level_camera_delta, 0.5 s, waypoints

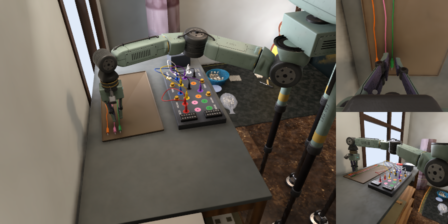R -241 667 818, 0 100 1, 97 0 23, 15. Base. Camera 728, -3 63 78, 100 5 0

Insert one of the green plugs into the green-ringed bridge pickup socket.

R506531483499501500500
